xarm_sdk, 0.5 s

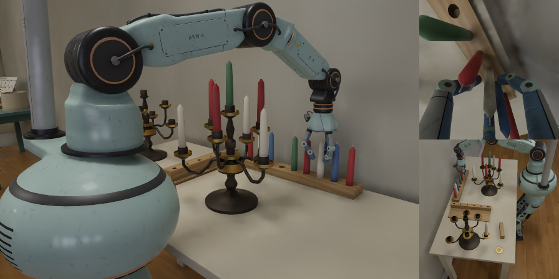R 664 -107 824, 0 -1 -100, 52 -85 1, 33, tips 0 -24 146, 22 12 146, -22 13 147. Base. Camera -298 -591 1172, 66 70 -26, 72 -69 -3
arm.set_servo_cartesian([663.6, -106.8, 824.5, 179.5, 0.4, 31.6])
arm.set_gripper_position(199)
arm.move_thumb(0.0, -24.1, 146.1)
arm.move_index(21.6, 12.4, 146.1)
arm.move_middle(-21.5, 12.5, 146.9)
base.move(0.0, 0.0, 0.0)

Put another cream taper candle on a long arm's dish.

arm.set_servo_cartesian([663.4, -106.8, 824.2, 179.6, 0.3, 31.4])
arm.set_gripper_position(90)
arm.move_thumb(0.0, -14.4, 146.9)
arm.move_index(14.0, 7.8, 146.9)
arm.move_middle(-12.3, 7.1, 146.9)
base.move(0.0, 0.2, 0.0)
